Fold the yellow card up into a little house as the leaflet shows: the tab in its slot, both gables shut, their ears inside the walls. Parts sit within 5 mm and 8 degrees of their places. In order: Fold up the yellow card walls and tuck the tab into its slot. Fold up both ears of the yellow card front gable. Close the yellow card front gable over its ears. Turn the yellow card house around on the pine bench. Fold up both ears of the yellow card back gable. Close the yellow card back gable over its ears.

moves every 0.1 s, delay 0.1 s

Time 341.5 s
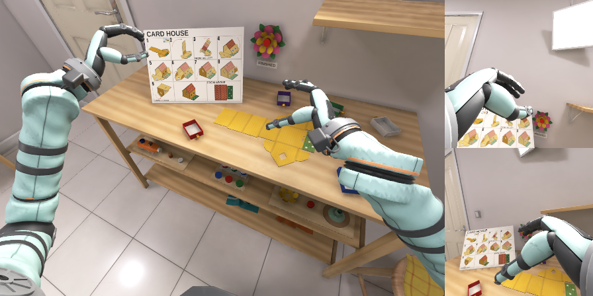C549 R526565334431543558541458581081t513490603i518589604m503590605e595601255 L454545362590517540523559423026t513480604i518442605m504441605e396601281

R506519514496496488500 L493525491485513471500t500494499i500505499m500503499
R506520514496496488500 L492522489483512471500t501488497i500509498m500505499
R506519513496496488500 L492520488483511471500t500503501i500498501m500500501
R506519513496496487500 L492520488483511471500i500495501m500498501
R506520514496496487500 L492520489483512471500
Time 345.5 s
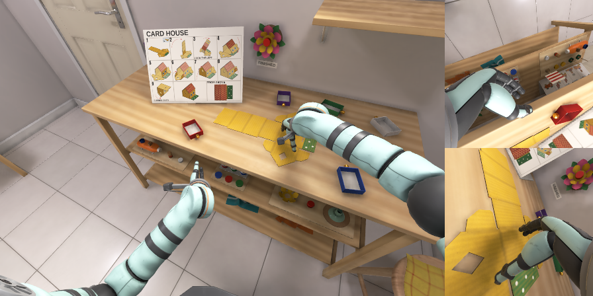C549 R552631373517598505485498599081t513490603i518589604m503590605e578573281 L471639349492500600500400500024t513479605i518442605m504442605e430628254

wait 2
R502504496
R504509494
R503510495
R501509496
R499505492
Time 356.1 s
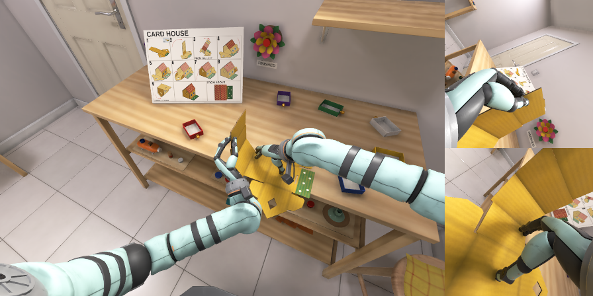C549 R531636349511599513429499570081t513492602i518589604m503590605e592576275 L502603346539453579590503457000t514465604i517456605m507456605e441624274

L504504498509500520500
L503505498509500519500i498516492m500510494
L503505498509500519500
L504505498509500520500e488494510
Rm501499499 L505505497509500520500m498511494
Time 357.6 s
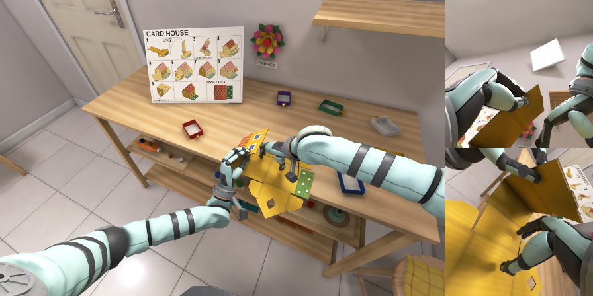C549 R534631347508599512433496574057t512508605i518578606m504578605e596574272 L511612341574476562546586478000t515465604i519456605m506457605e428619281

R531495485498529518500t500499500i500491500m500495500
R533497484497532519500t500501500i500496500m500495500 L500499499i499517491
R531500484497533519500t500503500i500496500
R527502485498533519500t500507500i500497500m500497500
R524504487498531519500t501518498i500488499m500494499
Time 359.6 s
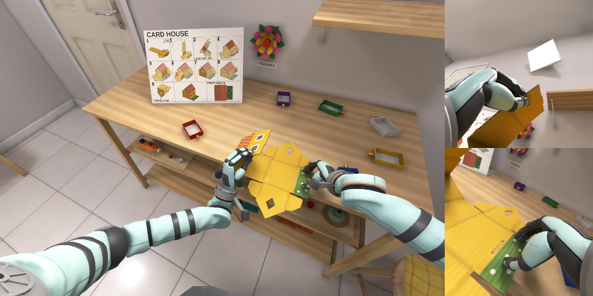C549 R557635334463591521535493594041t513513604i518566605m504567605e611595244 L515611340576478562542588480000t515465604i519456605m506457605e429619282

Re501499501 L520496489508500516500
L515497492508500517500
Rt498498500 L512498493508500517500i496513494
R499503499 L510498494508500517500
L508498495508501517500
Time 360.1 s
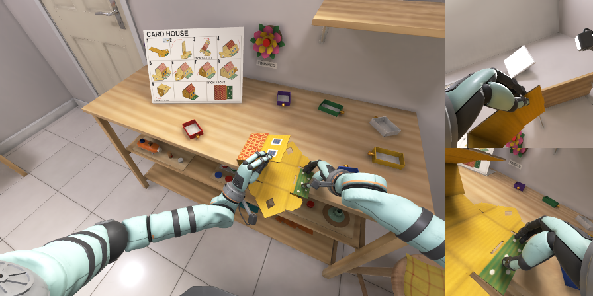C549 R557635334463591520535493594041t514513605i518566605m504566605e611594244 L525610335579493560514599493000t515465604i520456605m506457605e427617285

Rt497498500m499501501 L507498496509501517500i498517491
L508499496509500517500
L508499496508500516500
Rt497498500 L508499496508500517500i498516492m498509494
L508500495508500517500
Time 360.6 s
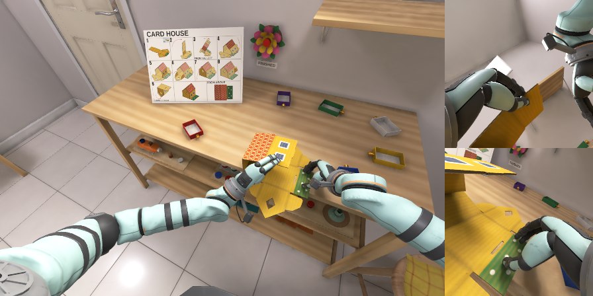C549 R557635334463591521535493593041t513513604i518566605m503566605e611594244 L530610332579509560482598509000t515465604i519455605m506457605e422614288

Rt497497500 L507501495508500517500t501471484m499506496
L507502496508500517500i499519490m502499501e497495505
L507502496509500517500e498497503
L507502496509501516500t501472484m501501500e501503497
Rt496497500m500502501 L507502496508500517500i498518491m501504498e504508491
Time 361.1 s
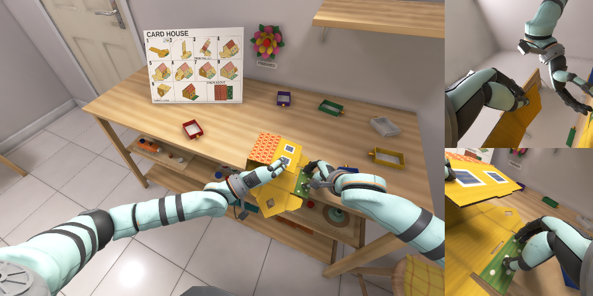C549 R557635334463591521535493593041t513512604i518566605m503566605e611594244 L534612330574524563452584524000t515465604i518454605m503457605e420612289

L506503496508500517500e508512485
L506503496508500517500t500472485i497517492m500505498e513516480
L506504497508500517500e518517478
L505503497508500517500e519515480
L505504496509500517500t499472484i496515493m501504498e519511485
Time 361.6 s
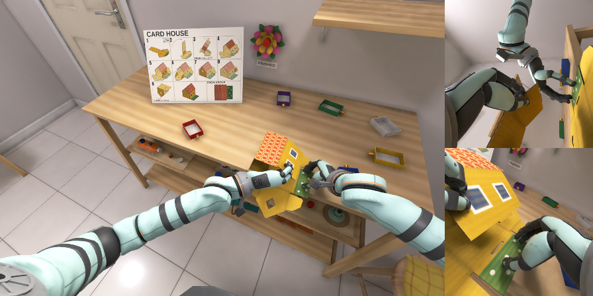C549 R557635334463591521535493593041t513512604i518566605m503566605e611594244 L537615329564537568427558537000t516465604i521455605m503458605e428621278

Rm499503501 L505505498509499517500e518507490
L505505498508500517500e516505494
L505505497508500517500i495513494m500506497e515503498
Rm500503501 L505505497508500517500e515502500
Rt496496500 L505506497508500517500
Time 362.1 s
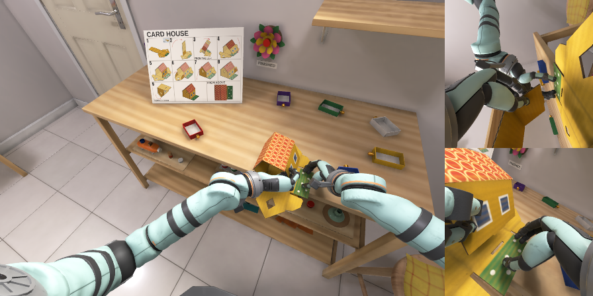C549 R557635334463591521535493593041t513513604i518566605m503566605e611594244 L540619328550543575414526543000t516465604i522455605m503457605e436623274

L506507496509500517500
L507507496509500517500
Rt495496500 L508508495508500517500e514495511
L509508495507500516500e513494513
L510507494506500514500i494514493m501506497e514494512
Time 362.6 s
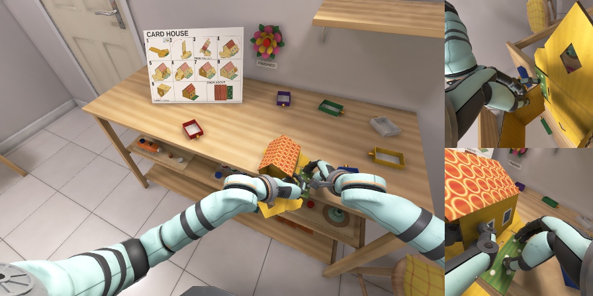C549 R557635334463591521535493593041t513512604i518566605m503566605e611594244 L543623326537544581411493545000t516465604i522455605m502457605e442623277

L508505495505500510500e511496509
Rm500504501 Lt498472485i495516493e505498505
Li496518491
L500498500t499473485i498520490
Rm499503501 Li499521489
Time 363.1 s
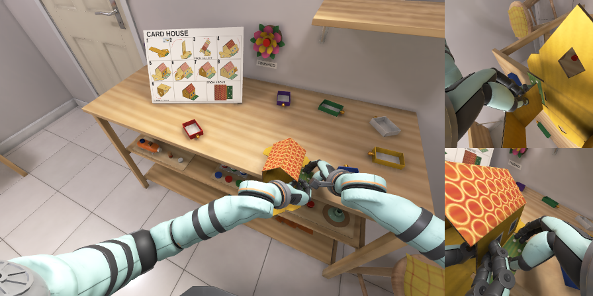C549 R557635334463591521535493593041t513513605i518566605m504567605e611594244 L545626324531543585413477544000t514464604i517454606m502457605e446621280

L500499500
L500500500500500501500
Rt495495500 L500503500501500503500e500497505
L500505500502500504500e499496507
L499504500502500503500e498496508
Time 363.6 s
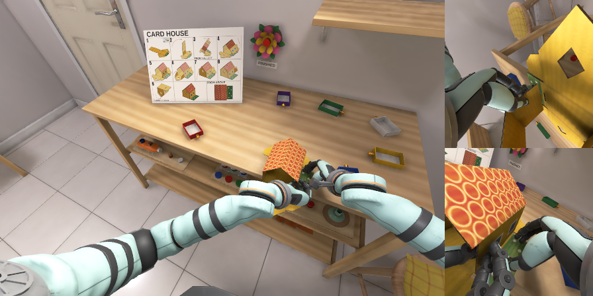C549 R557635334463591521535493593041t513512605i518566605m503567605e611594244 L546627324530544585413476544000t514464604i518454605m502457605e447621281

Rm500503500 L499503501501499503500e498496508
L499501501501500503500
L498500501501500502500t498473485i498519490
L499501501
Rm500501501 L499502500
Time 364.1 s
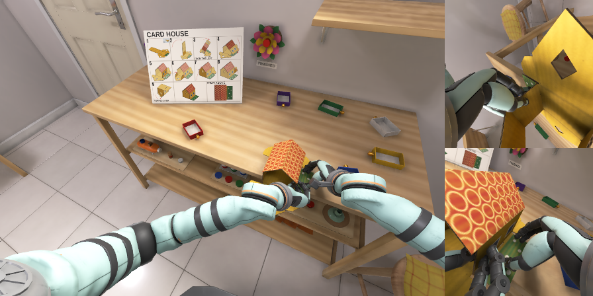C549 R557635334463590521535493593042t513512605i518566605m503568605e611594244 L545628325528543586415470543000t514464604i518454605m502457605e446619284

Rm500500501
L499501501
Rm499499500
L499501501500500500500
hold
Rt495495499
Rm500498500 Lt498480491i498514494m501505498
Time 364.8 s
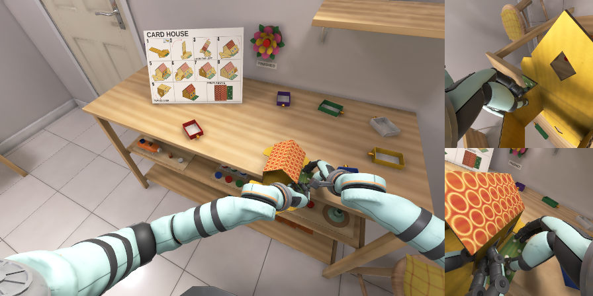C549 R557635334463590521535493593043t513512605i518566605m503568605e611594244 L545629325528543586415471543000t513464604i518454605m502457605e446619284

Lt499494498i500504499m500501500
Rt495496500 Lt500501500i501499500m500499500
Rm500498500 Lt501501500i503499500m500499500
L499500501t501501500i501498500m500498500
Rt495497500m500497500 Lt500502500i500498500m500497500
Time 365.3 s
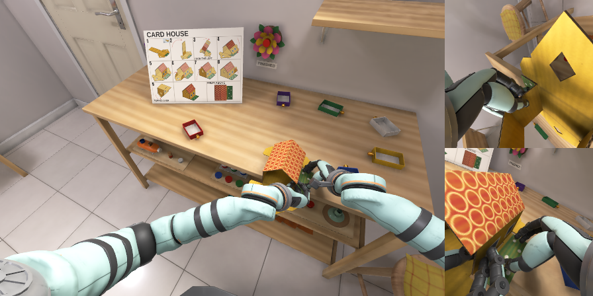C549 R557635334463590521535493593044t512511604i518566605m503568605e611594244 L545629325528543586415470543000t513467605i518452606m502455606e446619284

Lt500506500i500494500m500492500
Rt495498500 Lt500510499i500489499m500490499
Lt500508500m501492500
Rt496499500 Li500497500
hold
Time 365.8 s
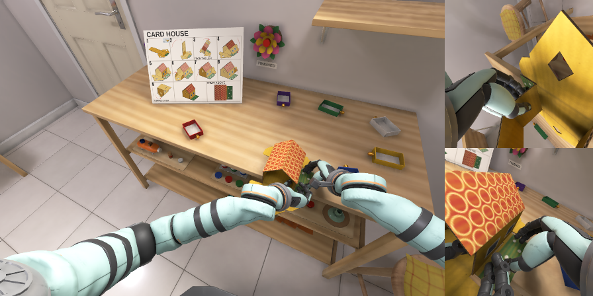C549 R557635334463591521535493593043t512511604i518566605m503566605e611594244 L545629325528543586415470543020t513476604i518442605m503445605e446619283

Lt500501500
L499498497
Rt496499500 L496493488
L492488479499500498500t500504500i499498500m500497500
L489488477498498493500
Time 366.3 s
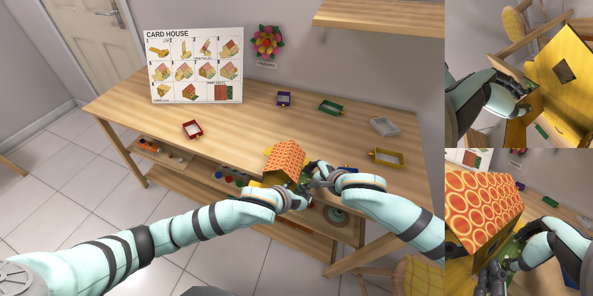C549 R557635334463591521535493593043t512511604i518566605m504566605e611594244 L544627321528543586414471543020t513476604i518444605m503444605e445620282

Rt496500500 L486491479497497489500
L483492484497496486500t500501500i500499500
R500501499t499503500i500497500m500496500 L481494489496495483500
R503490497t500505500i500495500m500495500 L481495492496496483500
R507479495502500498500i500495500m500495500 L480496495496496483500
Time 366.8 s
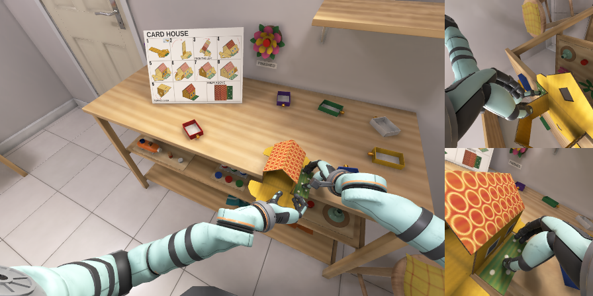C549 R558633333463591520535493593038t512513605i518564605m504563605e612593243 L534623312534541585407499537026t513480604i518442605m503442605e432626267

R508478490507502494500t501505500i500494500m500495500 L481497497496496483500
R507484485511503490500t501504500i500496500 L482499497496496483500
R506488480513504488500t501500500i500499500m500499500 L483500499496497483500
R505490477514504488500t501513498i500491498m500495499 L483501500496498483500
R503493476514504488500t500502500i500499500m500499500e499514476 L482503501496499483500
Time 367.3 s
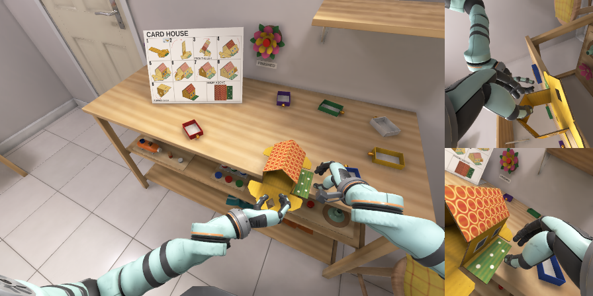C549 R562625327478590537537472589029t513518604i518559605m504559605e614595236 L526623311540537584409529531026t513480604i518442605m503441605e422626256

R500495475513504487500t500508498i500495499m500497499e496515477 L481504502496499482500
R497496475513505487500t500496501i500504501m500502501e492518478 L481504502495499482500
R494498476514504488500m500502500e490518479 L482504502495498483500
R491501478515503489500e489517480 L483505503496498483500
R489503479516501489500t500498500e489515481 L484506503496499482500
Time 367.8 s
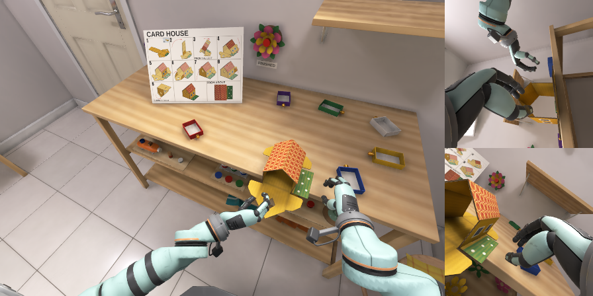C549 R562623314504578563532439573025t513521605i518558606m504558605e611605221 L515626313550528582425562524026t513480604i518442605m503441605e413624245

R487506478516500490500e489514482 L485506503495499482500
R485508477516500491500e489513483 L488506502495498483500
R485509477516500490500e488512485 L491506502495498483500
R485510478516500490500e487512488 L492506502495499483500
R486512482516500490500e486512492 L494507502494500483500
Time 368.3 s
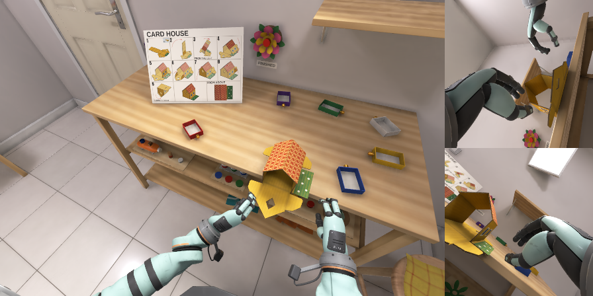C549 R556626303516556581520418553026t513520604i518558606m504559605e606611214 L510629314555520581447583516026t513480604i518442605m503441605e414624241

R487513486516500490500e485511496 L497508503494501483500
R488513491516499491500e485511501 L499508504493501484500
R489513497517499492500e483512506 L500509505493502484500
R486514504517498494500 L501510506493502484500
R482515509516497496500 L501510506493502485500
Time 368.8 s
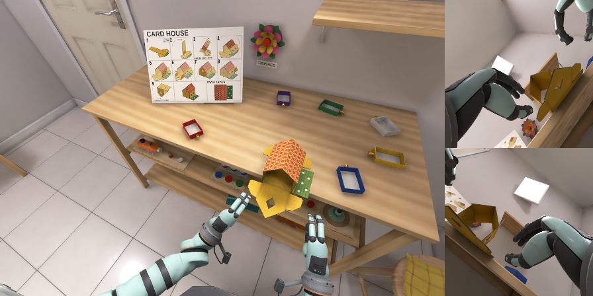C549 R549633299521524595505403524026t513520604i518558606m504559605e597617212 L509634316562511577476597506026t513480604i518442605m503441605e419626244

R482513510513498497500 L502510506493501486500
R486510509510498498500 L502508506494501487500
R493505505 L501504503
R498500501 L500500500499500498500
hold
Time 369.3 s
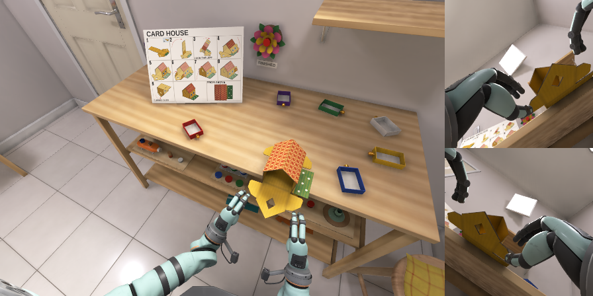C549 R542638303519506598500400506026t513520604i518558606m504559605e585623219 L510638319566505575497600497026t513480604i518442605m503441605e427628248

R500499499500500500500
R500499499
hold
R500498502 L502499501
R502498510 L508499508
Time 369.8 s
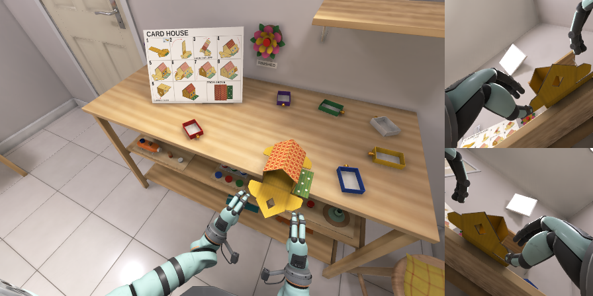C549 R542638303518506598501400506026t513520604i518558606m504559605e585623219 L510638319565505575497600496026t513480604i518442605m503441605e427628248

R504499518 L513498514
R504500519 L513498515
R503499515 L510499512
R501498507 L505499506
R500498501 L501498501
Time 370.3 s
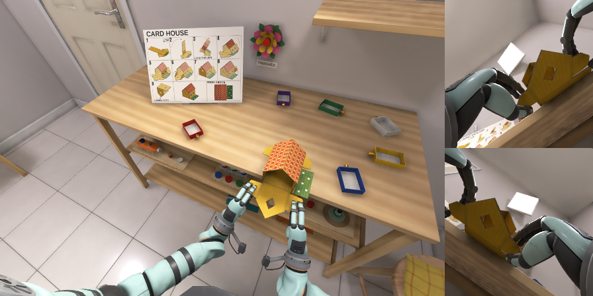C549 R543638312519505598500400505026t513520604i518558606m504559605e583623224 L515638326565504575497600497026t513480604i518442605m503441605e433628253

hold
Rt500503500i500496500m500497500 Lt500496500i500504500m500504500
Rt500505500i500494500m500495500 Lt500495500i500505500m500505500
Ri500494500 L500499499500501500500t500495500i500505500m500505500
Rt500504500i500494500m500495500 Lt500496500i500505500m500506500
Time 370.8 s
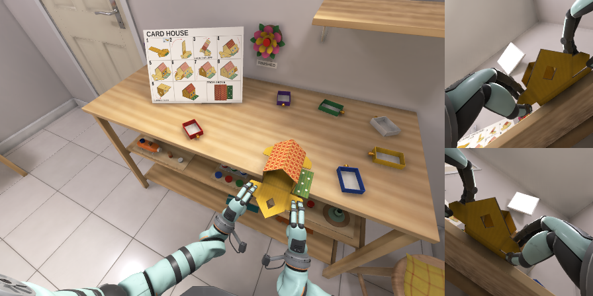C549 R544638312519506598501400506019t513523604i518554606m504556605e583623225 L516638326566505575497600496019t513476604i518445605m503445605e433628254

Rt500504500i500494500m500495500 Lt500496500i500505500m500506500
Ri500494499m500495500 Lt500496500i500505500m500506500
Rt500504500i500493499m500495500 Lt500496500i500506500m500506500
Rt500504500i500494500m500495500 Lt499496500i500506500m500506500
Rt499504500m500495500 Lt499495500i500506500m500506500
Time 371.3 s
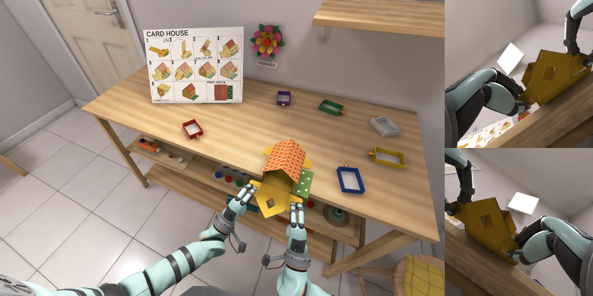C549 R544638312519506598501400506006t513528604i518545605m504549605e583623225 L516638326566505575497600496005t513471605i518452606m503453606e433628254

Rt499504500i500497500m500495500 Lt500495500i500505500
R500498500500501499500t500504500m500495500 L499498500501500501500t500499499i500502499m500502499
R499497500498501493500t500503499i500495498m500499499 L499497500504500506500t501491496i500506497m501504497
R499496499496500487500t501511496i499490496m500498498 L500496500507500511500t502483493i499510495m501506496
R499495499495500485500t502518492i498486494m500496497 L500495499509501514500t502479491i499511495m501506497
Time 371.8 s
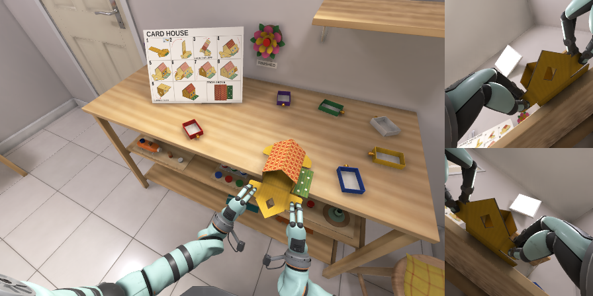C549 R543638312520506598493401508000t513531605i518542606m504543605e584622225 L516638326566506575491600500000t513469604i518459605m503458605e432628254

R499495499494500484500t502520491i498486494e519488507 L500495499510501515500t502479491i499510495
R499495500494500483500m500495498 L500495499510501514500t502478491i499510495
R498496500494500483500i497485493 L500495499510501514500m500506497
R498496500494499484500 L500496499510502515500
R498495500494499484500 L500496499510502515500
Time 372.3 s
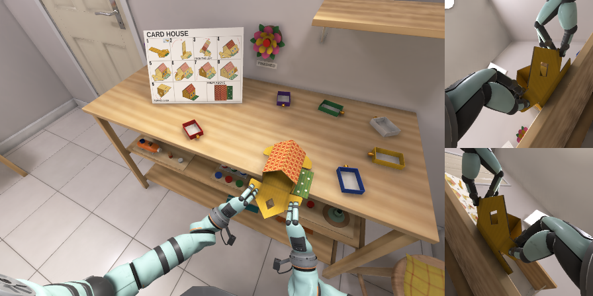C549 R543636312522511597463409519000t513532604i517542605m503542604e594617228 L516636326565510575464591519000t514468604i522459605m504458605e425626257

R498495500494499483500 L501496499510502515500
R498496500494499483500 L501496499510502515500i494512494
R498496500494498483500 L501495499510503514500
R497496500494498483500e514485511 L501495499511503514500
R497496501494498484500 L501496499511503514500
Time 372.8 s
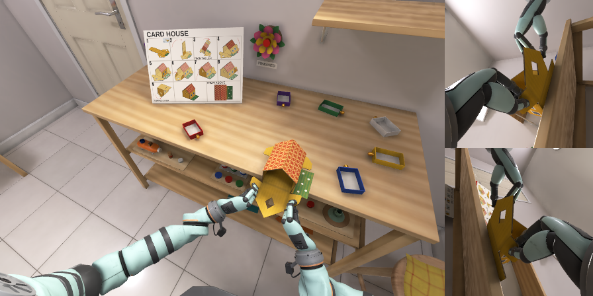C549 R542635312524514596436428527000t513532604i516542605m503541604e602610231 L517635326565514575442573537000t513467604i517457605m503459605e417623262

R497496501494497484500 L502496499510504514500
R497496501494497484500 L502496499510505514500
R497496501494497484500 L502497499510504514500
R497497501494496484500 L503497498510504514500
R497497502494496484500e509482514 L503496498509505514500
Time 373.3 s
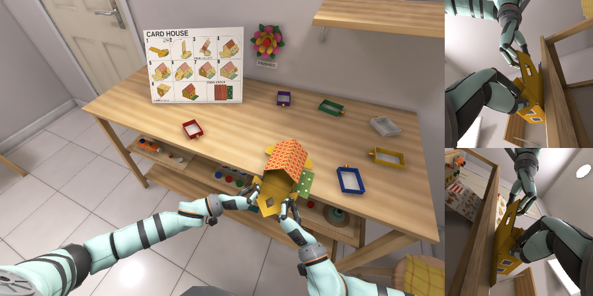C549 R540634313524518595415457530000t512532604i516542605m503542604e610600237 L518634326566517573428543554000t513467604i516457605m503459605e410616273

R497497502493496484500 L503497499509505514500
R497497502493496484500 L503497499509505514500
R497497502493496485500 L503497499509505515500
R497497502492497485500 L503497499508505515500
R496497502491497485500e501480520 L503498499508505515500
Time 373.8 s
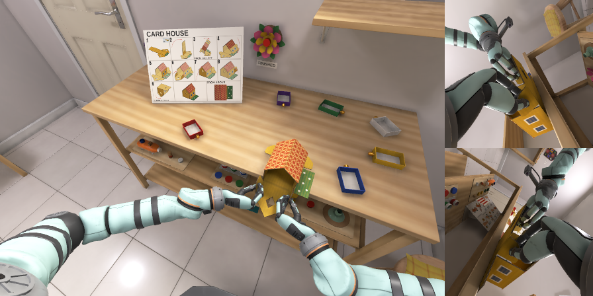C549 R539633315524524594404489527000t512532604i516542605m503543605e613591245 L519633325566524571426512566000t513467604i516457605m503459605e406604289

R496497502491496486500e500478522 L503497499507505515500
R497497502490497488500 L503496500505504514500
R498497502490498491500 L504497500502503514500t500480492m501504498
R499496502490498494500 L504496500500503513500
R499494503489498497500 L503495501497502511500
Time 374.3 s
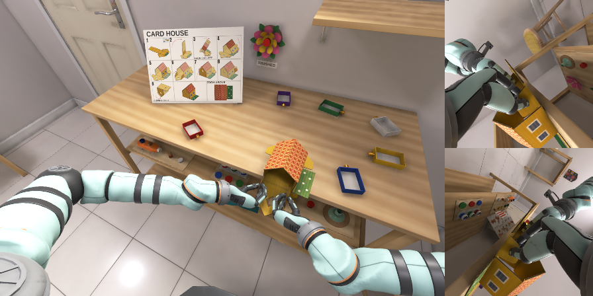C549 R538633316525536590403513522000t512532604i516542605m503543605e613580254 L521633325563535569430487571000t513467604i516457605m504459605e410586306

R500493503489499501500 L503494502494501509500
R501493503489500503500 L503493503491501508500
R502493504488500505500 L504492503489501508500
R502493504488499507500 L504492504488501507500
R502493504488500507500 L504493504487500506500
